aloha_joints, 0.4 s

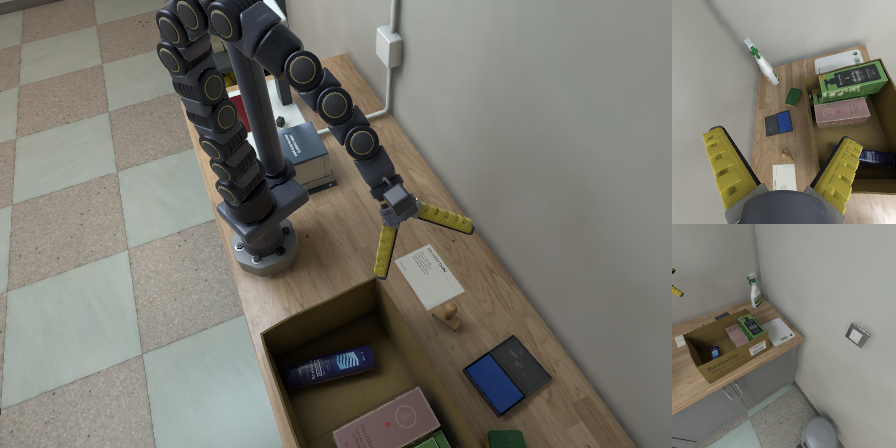R joints -15 -2 -1 31 -51 6 -85, 418 51 1326, 78 -7 -62, -39 -83 -40, 88. Camera 555 -211 1817, -44 35 -83, 68 73 -5
[-0.267, -0.038, -0.025, 0.547, -0.897, 0.106, -1.477, 1.00]

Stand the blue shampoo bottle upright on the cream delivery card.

[-0.261, -0.037, 0.004, 0.548, -0.921, 0.112, -1.519, 1.00]
